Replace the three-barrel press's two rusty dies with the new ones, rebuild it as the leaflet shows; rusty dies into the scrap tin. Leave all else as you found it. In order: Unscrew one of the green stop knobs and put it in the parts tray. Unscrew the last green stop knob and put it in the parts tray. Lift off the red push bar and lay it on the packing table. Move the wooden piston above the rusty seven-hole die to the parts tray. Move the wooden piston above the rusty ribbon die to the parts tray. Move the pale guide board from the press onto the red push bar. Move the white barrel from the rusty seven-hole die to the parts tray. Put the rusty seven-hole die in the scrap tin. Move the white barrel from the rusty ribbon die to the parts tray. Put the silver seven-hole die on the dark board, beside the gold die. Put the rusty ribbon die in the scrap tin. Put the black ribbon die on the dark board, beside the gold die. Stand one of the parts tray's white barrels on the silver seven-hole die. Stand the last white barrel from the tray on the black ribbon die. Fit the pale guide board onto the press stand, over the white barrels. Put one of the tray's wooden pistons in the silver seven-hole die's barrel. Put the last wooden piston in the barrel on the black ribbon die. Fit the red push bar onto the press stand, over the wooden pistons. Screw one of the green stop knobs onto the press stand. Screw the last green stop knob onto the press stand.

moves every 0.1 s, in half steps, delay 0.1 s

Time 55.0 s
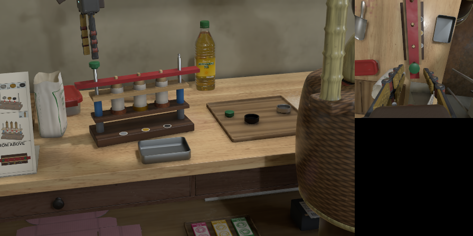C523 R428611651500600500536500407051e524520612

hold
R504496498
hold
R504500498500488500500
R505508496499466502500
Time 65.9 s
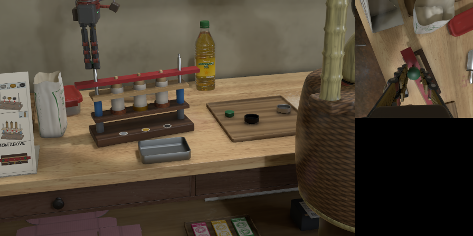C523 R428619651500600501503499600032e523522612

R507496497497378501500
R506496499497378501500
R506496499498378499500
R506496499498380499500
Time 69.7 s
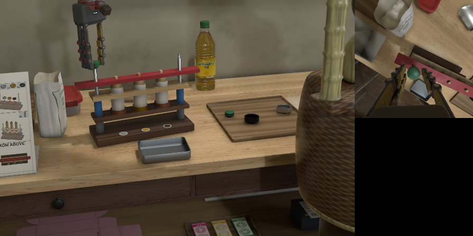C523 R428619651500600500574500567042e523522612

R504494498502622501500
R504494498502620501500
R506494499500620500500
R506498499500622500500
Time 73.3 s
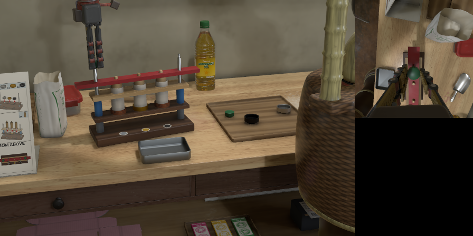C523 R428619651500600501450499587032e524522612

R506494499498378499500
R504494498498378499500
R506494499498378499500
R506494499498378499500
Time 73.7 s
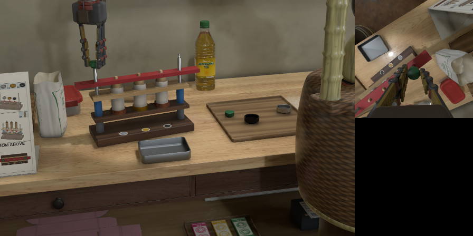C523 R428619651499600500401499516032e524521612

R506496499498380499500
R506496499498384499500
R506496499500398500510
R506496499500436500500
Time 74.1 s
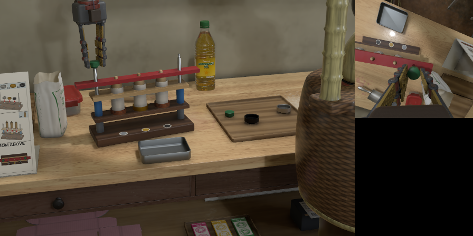C523 R428619651500600500417499444032e524522612

hold
R506496499500496500500
hold
hold
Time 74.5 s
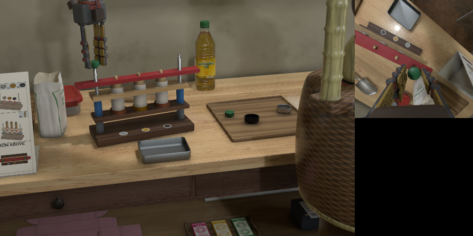C523 R428619651500600500437500423041e524522612

R504496498500506500500
R504496498500538500500
R504494498500574500500
R504494498501600498500
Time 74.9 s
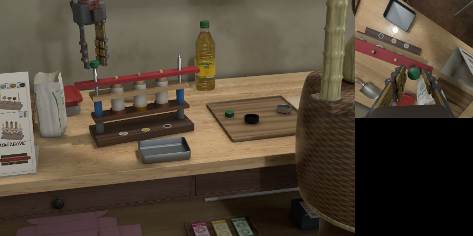C523 R428619651500600500429500430042e523522612

R506496499501614498500
R504496498503620499500
R503494499502622501500
R504494498500622500500
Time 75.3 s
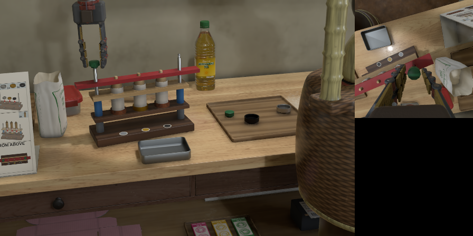C523 R428619651500600500401500513042e523522612

R506496499501620498500
R506498499501620498500
R504496498501622498500
R506496499500622500500
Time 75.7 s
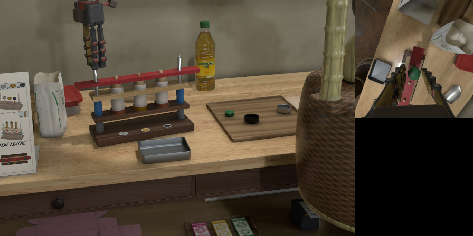C523 R428619651500600500447500585042e523522612

R504494498502622501500
R506494499503622499500
R504496498501620498500
R503498499500620500500
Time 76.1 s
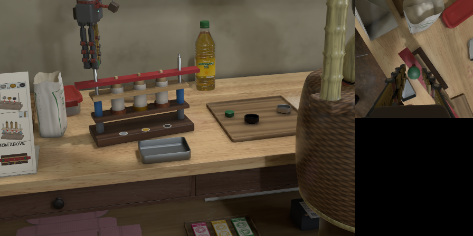C523 R428618651500600500533500595042e524522612

R504496500500620500500
R506494499500610500500
R506494499500592500482
R504496498500554500500
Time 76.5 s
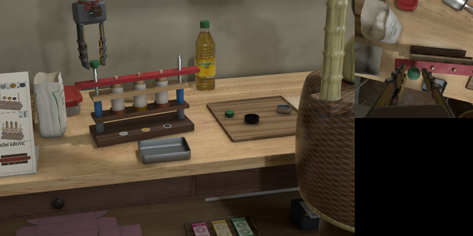C523 R428619651500600500592500540042e524522612

R504496498500520500500
hold
hold
hold
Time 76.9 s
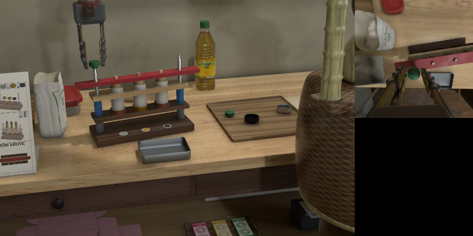C523 R428619651500600499597500525038e523522612

hold
hold
hold
hold
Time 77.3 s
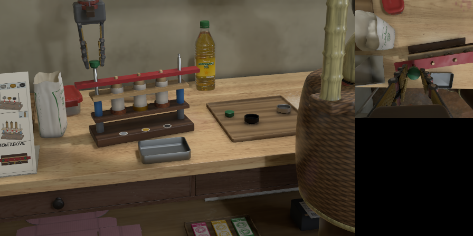C523 R428619651500600499597500525032e523522612

R504496498500462500490
R504496498500422500500
R504496498499396502500
R504496498499384502500
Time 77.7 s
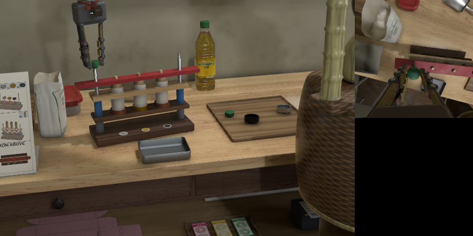C523 R428619651500600500581500558032e523522612

R504496498499380502500
R504496498499378502500
R504496498497378501500
R504496498497378501500
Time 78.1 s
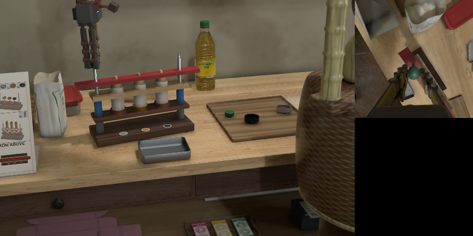C523 R428619651500600501507499600031e523522612

R506496499496378502500
R506496499497380501500
R506496499497380501500
R504496498498378499500
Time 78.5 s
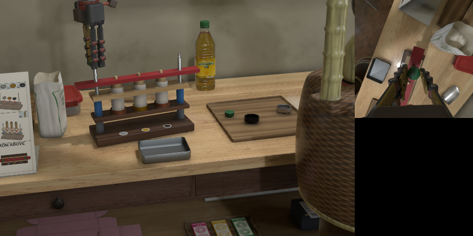C523 R428619651499600501428499569031e524522612

R504496498498378499500
R506496499498380499500
R506496499498390499500
R506494499500406500500
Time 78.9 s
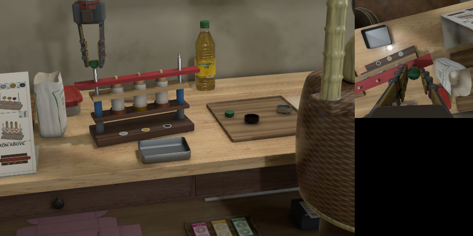C523 R428618651500600500400500499031e523522612

R506492499500442500500
R506490499500478500500
R506490499
hold
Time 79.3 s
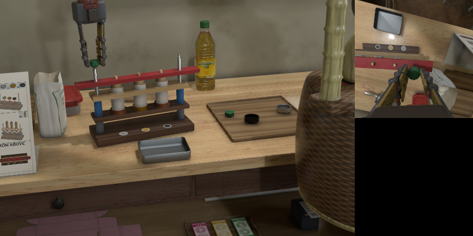C523 R428618651500600500411500455031e524522612

hold
hold
R504484498
R508470498
R527456498
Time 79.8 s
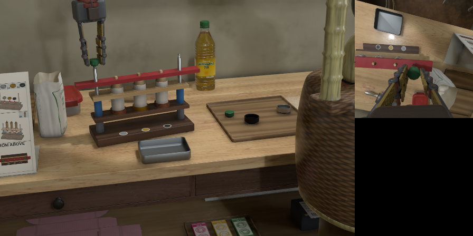C523 R428616651500600500411500455031e524521612

R549452501500504500500
R577462502499510502500
R599484504500516500500
R607512504498520499500
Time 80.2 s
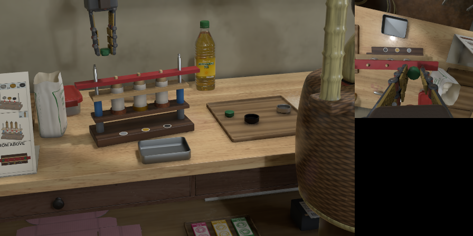C523 R440609652499600500409499460031e531508611

R603530502499522497500
R598546503499520497500
R595552503501520498500
R595554503501520498500
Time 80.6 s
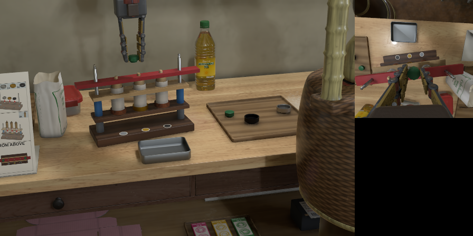C523 R461617653499600500403499474031e543497611

R596554502501520498500
R596554502500522500500
R595554503500522500500
R595552503498522499500
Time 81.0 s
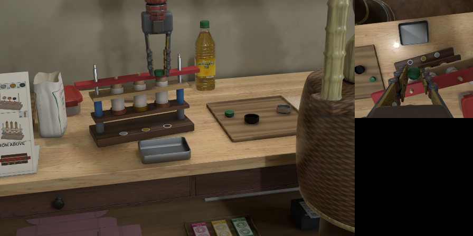C523 R480629654499600500401499489031e550493612

R598550503499524497500
R598550503501528498500
R598548503501532498500
R596550502500532500500
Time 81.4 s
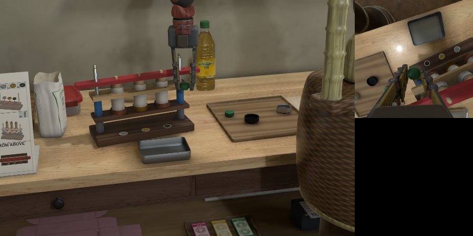C523 R500641655500600500400500508031e556492615

R594552501500528500500
R593556502501522498500
R592556504501518498500
R593558502501512498500
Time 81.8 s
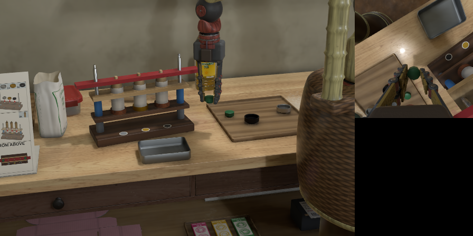C523 R520653655500600499404500527031e561494620

R593558502500508500500
R589556502e511530542
R583554500503504499500e509534541
R564544500503502499500e506532532
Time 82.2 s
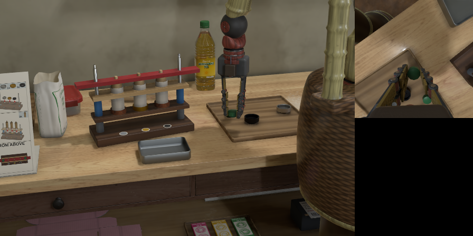C523 R536665656499600499405500532031e565499627

R543534499e504530524
R519518500e498522515
R508510498e494518510
R503504499e494510506
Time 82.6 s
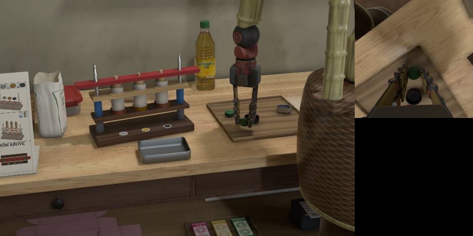C523 R546673657500600500406500533031e567504632

Re497508505
hold
hold
R501496498
R501498498
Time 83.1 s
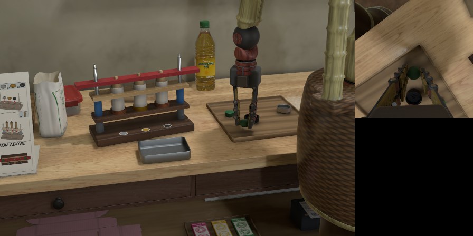C523 R546674657500600500406500533031e567505633

R502508501
R502518504
R502522504
R502520501500500500516
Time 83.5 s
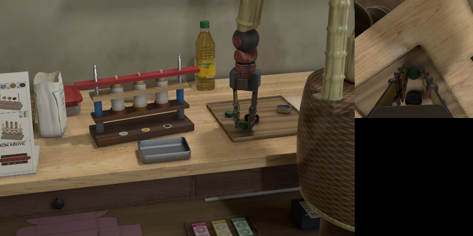C523 R546677657500600500406500533031e566507634

hold
R501500498
hold
hold
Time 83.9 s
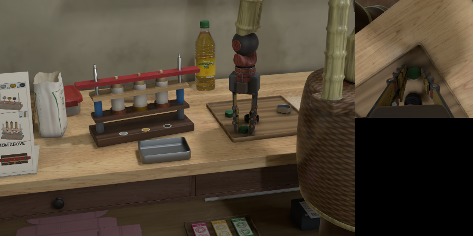C523 R546679657500600500406500533040e565509635

hold
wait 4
R500498500
hold
hold
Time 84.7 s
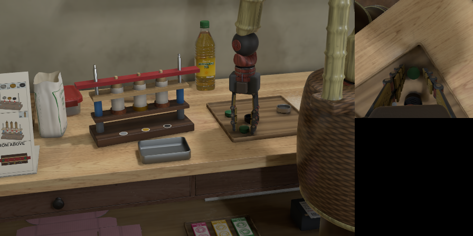C523 R546679657500600500406500533048e565509635

hold
R504478498
R501456498500500500508
R484432499500504500500
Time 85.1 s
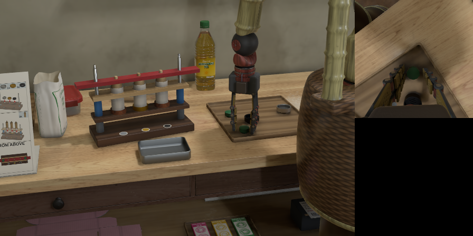C523 R545678657500600500406500533048e565508635

R469418497500508500500
R449412498500518500500
R436416497500530500500
R426422498498540499500
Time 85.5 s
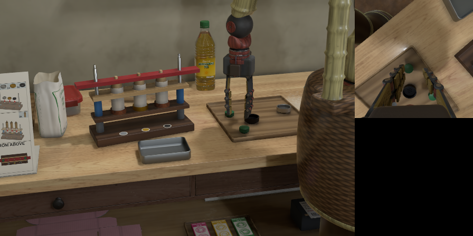C523 R539662657500600501408500539050e567497627

R420424499498546499500
R417428500500546500500
R416430501500544500500
R420428499499542502500
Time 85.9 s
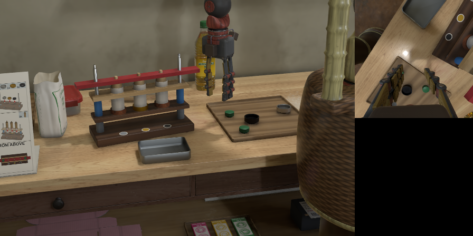C523 R522647656500600501424500566056e565489619

R420426499499540502500
R419428501500538500500
R415436503500534500500
R406450509499528502500
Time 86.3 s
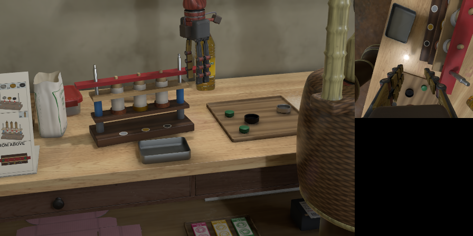C523 R505632656500600500447500585056e562486614

R402464513499520502500
R398476518500514500500
R397482520500510500500
R400488519
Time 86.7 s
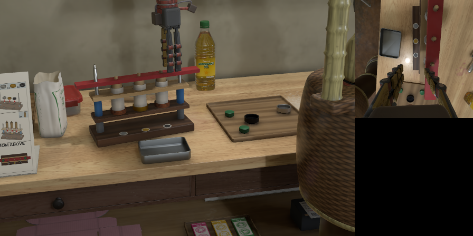C523 R483624659501600500462500592056e553490614

R407492519501502503500
R429496514
R453500510
R479504503
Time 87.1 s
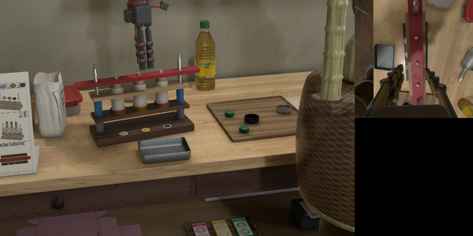C523 R464623663501600500464501593056e542501617

R496506500
hold
hold
R503498499
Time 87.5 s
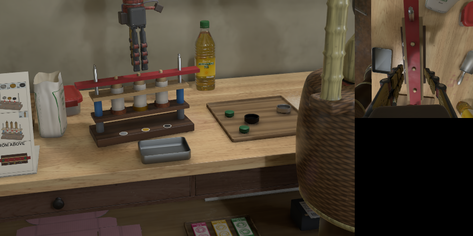C523 R460625664501600500464500593056e540503618

hold
hold
hold
R506514499
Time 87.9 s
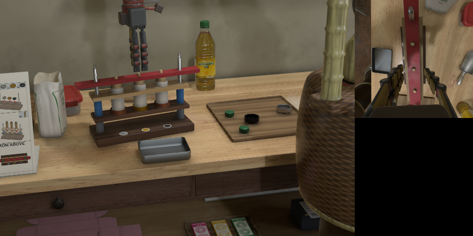C523 R460625664500600500464500593056e540503618

R504532500
R504542500
R502534501
R503516499
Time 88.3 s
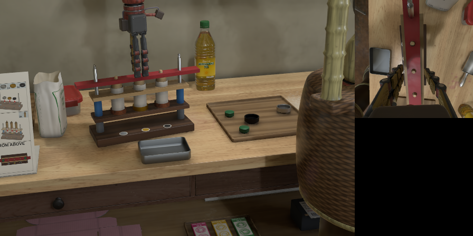C523 R461631664501600500464500593056e539507619

R504502498
hold
R504496498500500500472
hold
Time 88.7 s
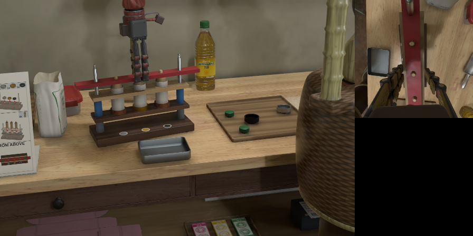C523 R461634664500600500464500593056e538508619

hold
hold
hold
hold
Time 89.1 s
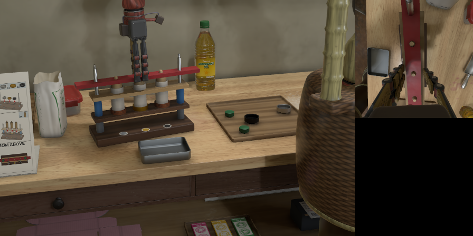C523 R460634664501600500464500593046e538508619

hold
hold
hold
hold
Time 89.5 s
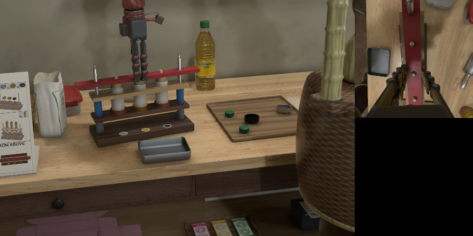C523 R461634664500600500464500593037e538508619

R503476499
R503454499
R503428499
R503418499
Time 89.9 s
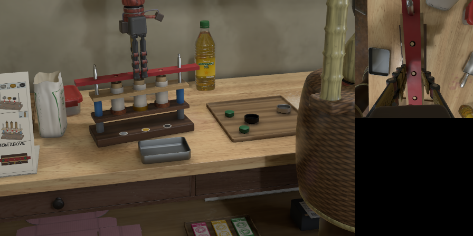C523 R460630664500600500464500593037e539506618

R503426499
R504442500
R506458513
R506464528
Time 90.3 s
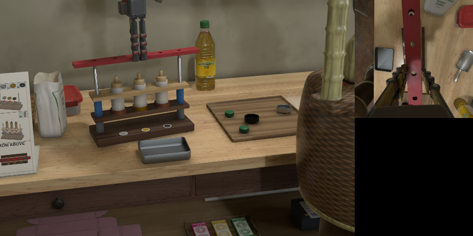C523 R461616664500600500464500593037e543499616

R511478550499498502500
R516494567
R518526576500496500500
R518556573502494501500
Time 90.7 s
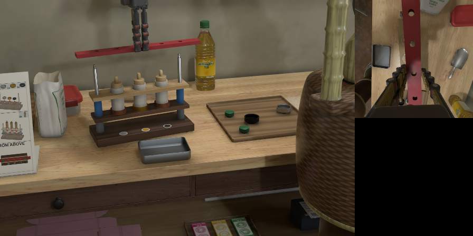C523 R462612674500600499463501593037e544500621

R516580565502494501500
R515586559502494501500
R515590555502494501500
R514592552502492501500
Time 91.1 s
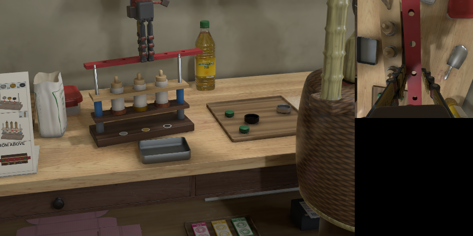C523 R465627688500600499459501591037e541513631

R516594550502490501500
R514594549502490501500
R514596549502490501500
R513596546503490502500
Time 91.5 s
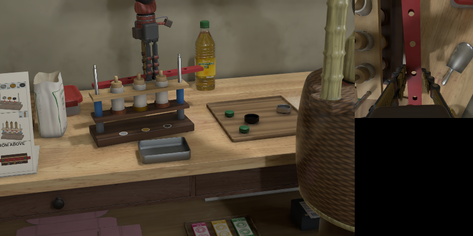C523 R467647700501600499454501589037e539529640

R512596541
R510592533502496501500
R507574519
R505550508
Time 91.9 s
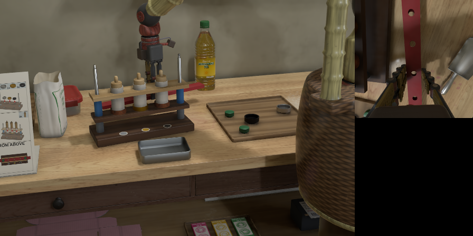C523 R469668709501600499449501586037e538549646

R503522499
hold
hold
hold
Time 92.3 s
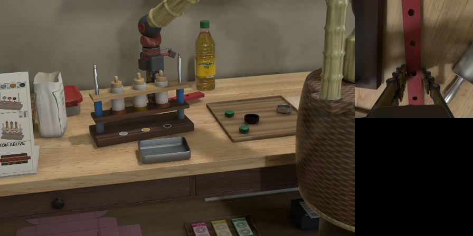C523 R469676710501600500449500586037e538555647

R503508499
R504518500
R507524497
R504518498501500503515
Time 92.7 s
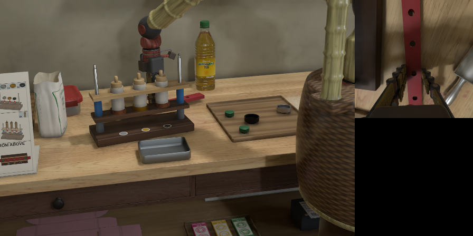C523 R470678710501600499449501586037e537557648

R504510498
hold
hold
hold
